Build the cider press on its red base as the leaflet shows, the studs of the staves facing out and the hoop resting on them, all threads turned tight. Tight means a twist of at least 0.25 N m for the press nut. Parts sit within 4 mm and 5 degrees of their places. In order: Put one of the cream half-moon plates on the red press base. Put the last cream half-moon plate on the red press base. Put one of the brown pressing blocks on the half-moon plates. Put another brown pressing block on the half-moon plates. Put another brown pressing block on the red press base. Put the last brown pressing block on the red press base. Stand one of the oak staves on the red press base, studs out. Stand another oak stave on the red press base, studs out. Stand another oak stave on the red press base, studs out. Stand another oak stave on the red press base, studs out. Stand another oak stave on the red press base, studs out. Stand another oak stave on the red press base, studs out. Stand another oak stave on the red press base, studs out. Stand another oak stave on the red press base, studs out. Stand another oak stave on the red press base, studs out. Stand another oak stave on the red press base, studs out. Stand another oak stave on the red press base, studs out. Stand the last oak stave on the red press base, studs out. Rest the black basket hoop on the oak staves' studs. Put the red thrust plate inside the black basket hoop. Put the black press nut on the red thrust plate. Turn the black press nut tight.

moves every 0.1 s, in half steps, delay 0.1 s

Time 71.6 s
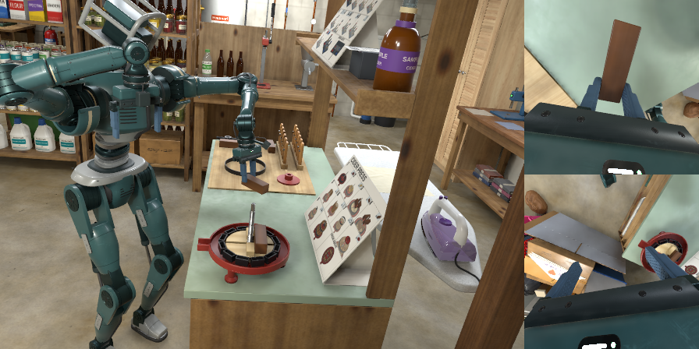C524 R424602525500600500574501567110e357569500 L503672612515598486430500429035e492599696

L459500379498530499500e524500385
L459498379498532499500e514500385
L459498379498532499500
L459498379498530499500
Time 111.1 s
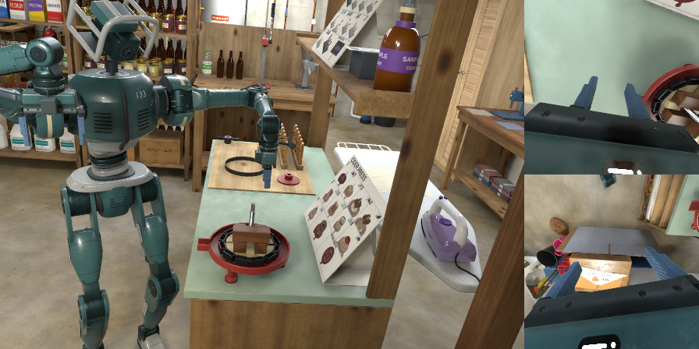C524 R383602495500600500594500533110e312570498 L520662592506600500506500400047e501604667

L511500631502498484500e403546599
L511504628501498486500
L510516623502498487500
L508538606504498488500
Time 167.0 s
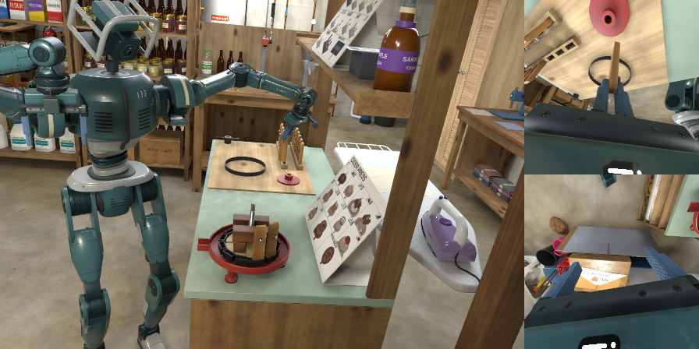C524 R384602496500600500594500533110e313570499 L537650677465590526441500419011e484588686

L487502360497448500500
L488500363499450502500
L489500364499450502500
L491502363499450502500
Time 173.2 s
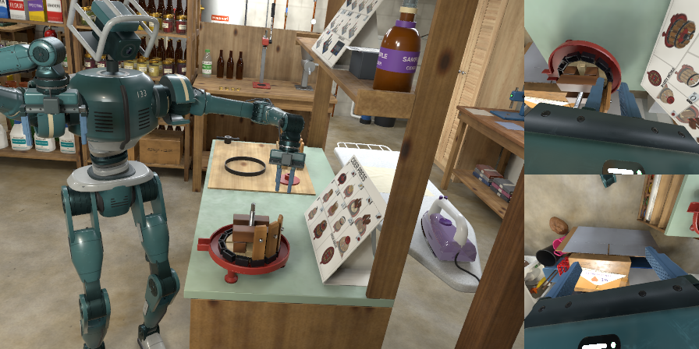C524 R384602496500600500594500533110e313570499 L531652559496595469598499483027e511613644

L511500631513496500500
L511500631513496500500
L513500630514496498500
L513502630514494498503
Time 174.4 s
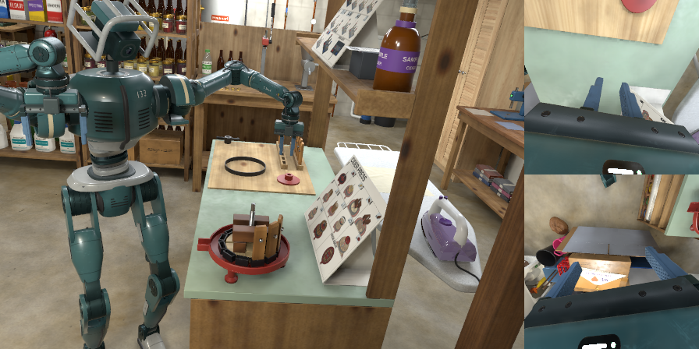C524 R384602496500600500594500533110e313570499 L538652642500600496600500493030e479586689

L511498631513494500500
L511498631513494500500
L511500631516494499500
L511500628516496499500
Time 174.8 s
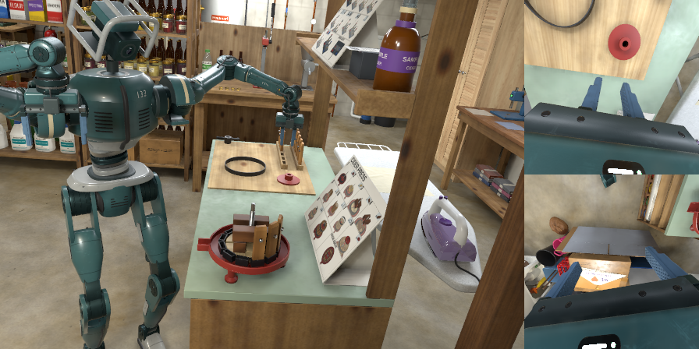C524 R384602496500600500594500533110e313570499 L540652671500600506600500497033e471583694

L511500628513496500500e487502508
L511498631513496500500e494506505
L511498631514494498503e500506503
L511500628516494499500e507506498
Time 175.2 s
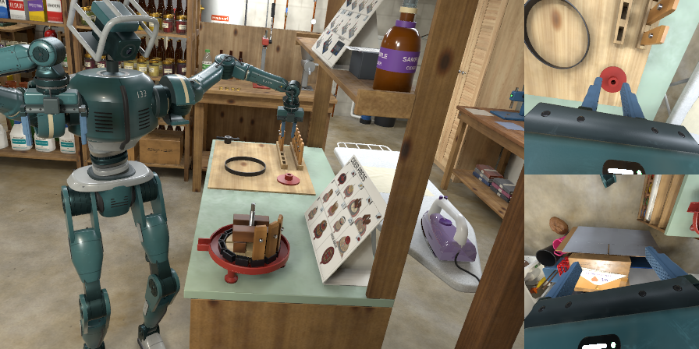C524 R384602496500600500594500533110e313570499 L542652698500599515600500500034e468582695

L511506618513496500500e515516496
L509524594510496500500
L508540566508498499500
L505550534
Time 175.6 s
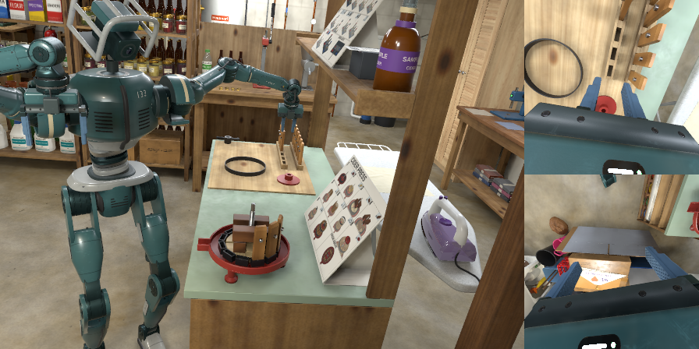C524 R384602496500600500594500533110e313570499 L544656721499597522600500503036e471586694

L503546510503500500500
L503528500
hold
hold
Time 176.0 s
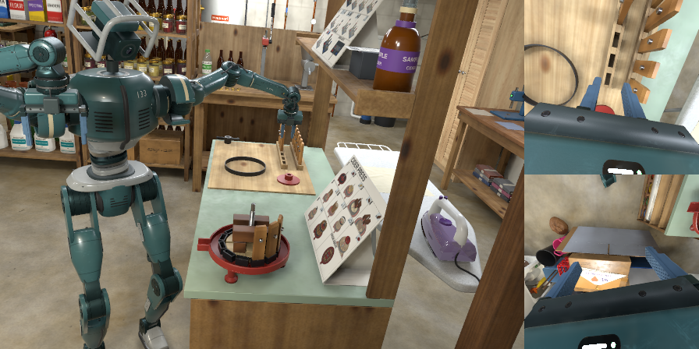C524 R384602496500600500594500533110e313570499 L544663724499597524600500503036e473589694

hold
B496503500
B487510500
B475518500
B465525500
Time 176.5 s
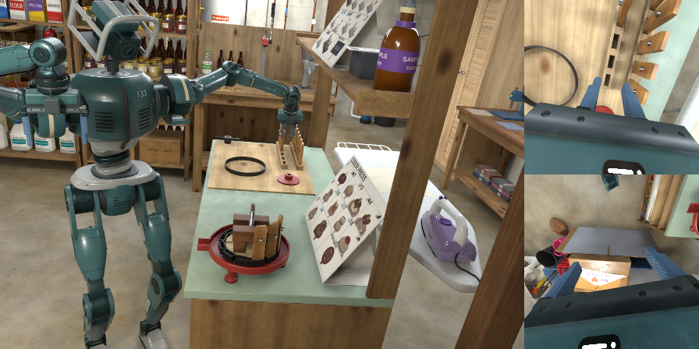C524 R384602497500600500594500533110e313570501 L544663726499597525600500503036e474589696

B459529500
B457531500
B459530500
B465526500
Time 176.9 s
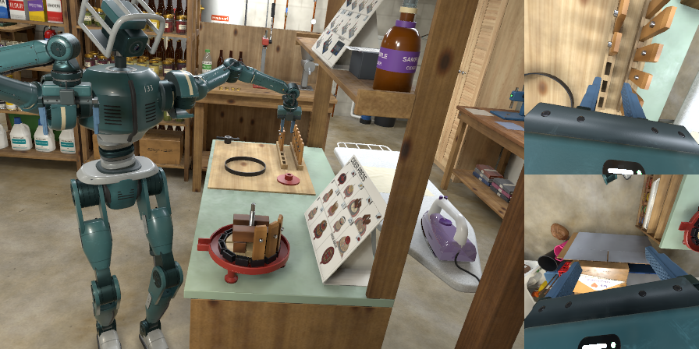C524 R384602518500600500594500533110e313570521 L545663747499597524600500503036e474589717

B473520500
B484512500
hold
hold
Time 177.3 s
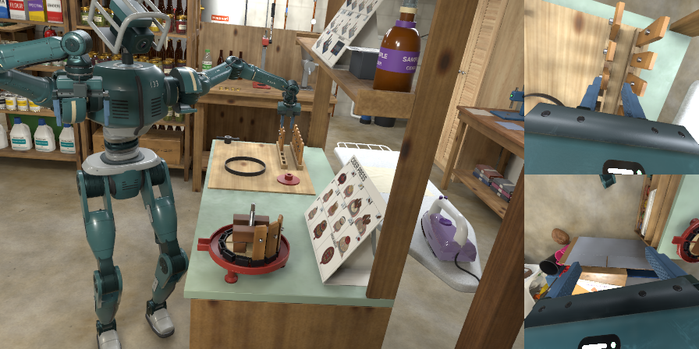C524 R385601534500600499594501533110e314570537 L545663762499597524600500503036e475589732

hold
hold
hold
hold
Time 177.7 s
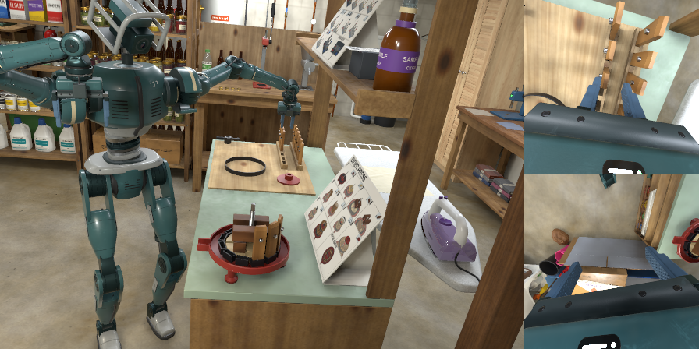C524 R385602533500600500594500533110e314570536 L545663761499597524600500503036e475589731

hold
L488508496
L478518496
L483530500
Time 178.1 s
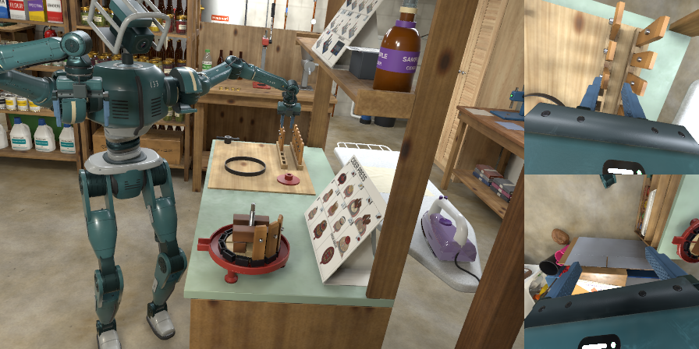C524 R385602533500600500594500533110e314570536 L545664761499597524600500503036e474589732

L496542499
L501544498
L500538500500498500464
L497520500
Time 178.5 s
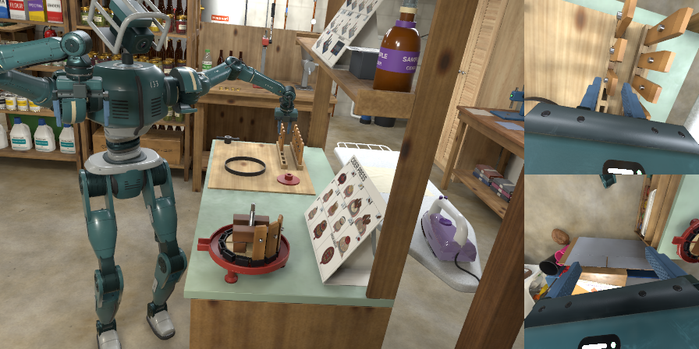C524 R385602533500600500594500533110e314570536 L543672761499597524600500503036e474591732

L498506499500500500500
L500500500
hold
hold
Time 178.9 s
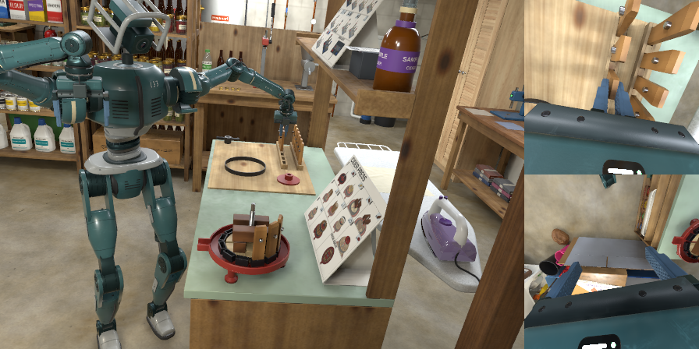C524 R385602533500600500594500533110e314570536 L542674761499597524600500504011e474592732

L500496500
L500472500
L501442498
L500420487500504500500e478470506
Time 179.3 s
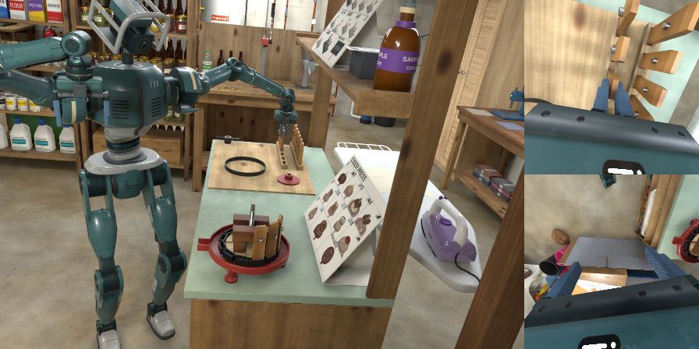C524 R385602533500600500594500533110e314570536 L543672761499597524600500504011e474591732

L498416469500512500500e472466507
L496438439500522500500e471464506
L495466406500534500500e475468504
L495488384499542502500e480478503
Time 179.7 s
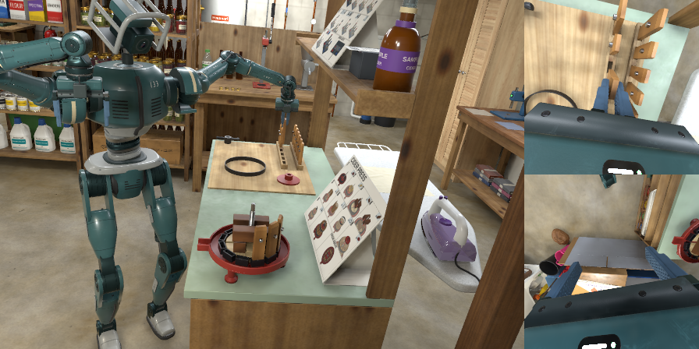C524 R385602533500600500594500533110e314570536 L542656754501597524600500495011e468583733

L493498372499546502500e490484500
L493502367499548502500e497490498
L493502367500548500500e506494495
L493502367500548500500e516500492
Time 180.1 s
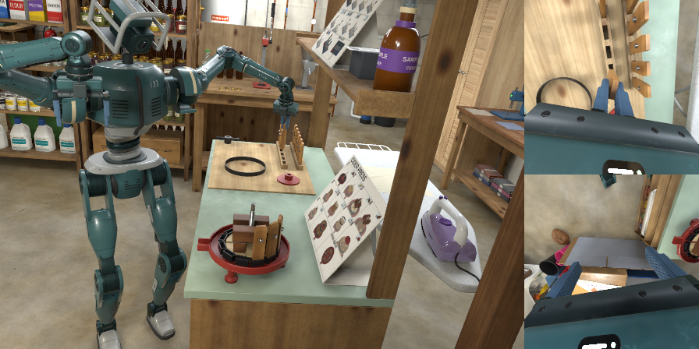C524 R385602533500600500594500533110e314570536 L541655728509597523593500463011e466579733

L493502367499548502500e526504489
L493502367499548502500e535510486
L493500367499548502500e543516482
L493500367500548500500e550522477
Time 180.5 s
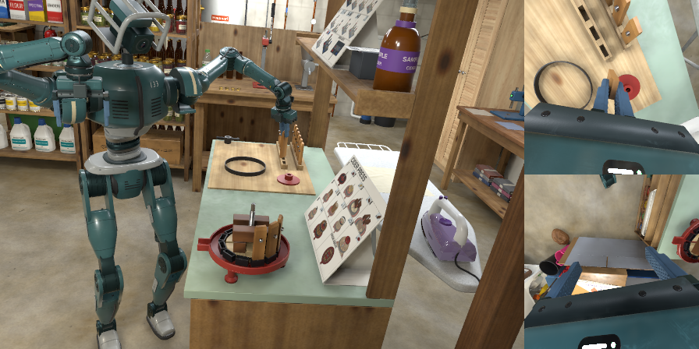C524 R385602533500600500594500533110e314570536 L540655700516597519574500433011e471580731

L493502367500546500500
L490502367499546502500
L490502367499548502500
L491502366498548499500
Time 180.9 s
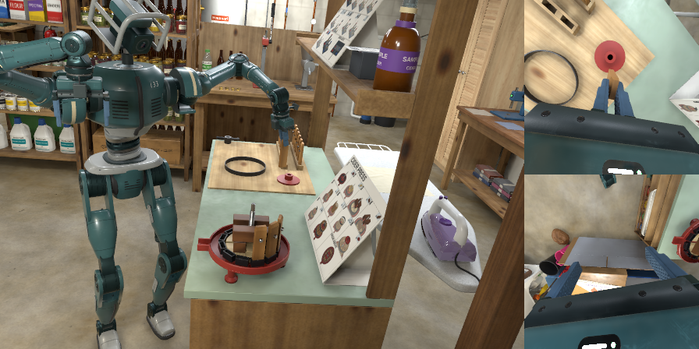C524 R385602533500600500594500533110e314570536 L538655671521597512547501412011e483585725

L491500366498548499500
L493500367499548502500
L491502368499548502500
L490502367500548500500
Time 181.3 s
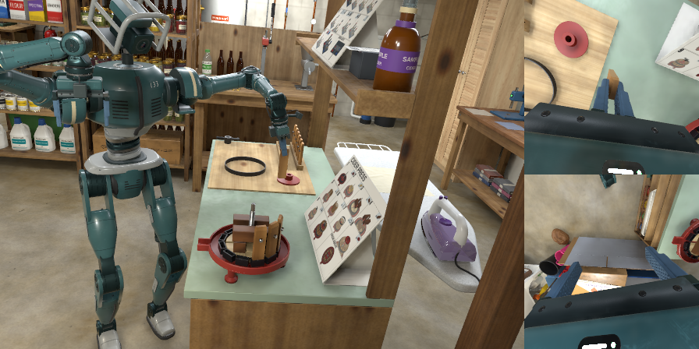C524 R385602533500600500594500533110e314570536 L536655643524597503513500401011e498597712

L491500366498548499500e550564400
L491500366498548499500e541554393
L491500366498548499500e531544388
L490502367498546499500
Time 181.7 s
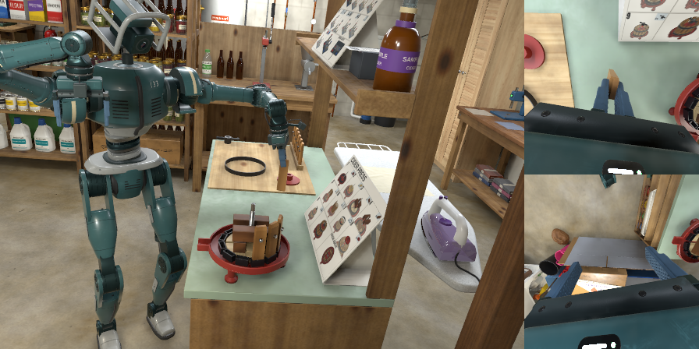C524 R385602533500600500594500533110e314570536 L535655614523597495477500403011e509611691

L490500367498546499500
L489500369498548499500
L490500367498548499500
L490502367498548499500
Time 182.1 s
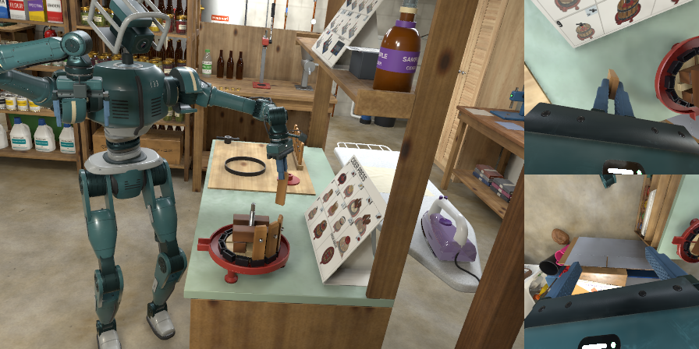C524 R385602533500600500594500533110e314570536 L532655586520597487445500417011e513618666

L490502367498548499500
L490500367498548499500
L490500370497546500500
L492500381497540500500
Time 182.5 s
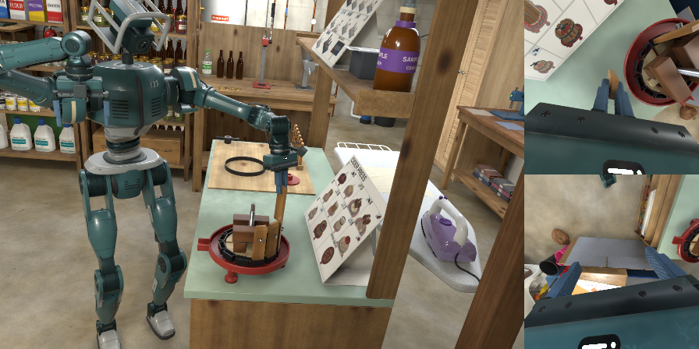C524 R385602533500600500594501533110e314570536 L530655557514597481419500441011e509618640

L494500395497536498500
L497500420497530498500
L503500450498520499500
L506500475498510499500
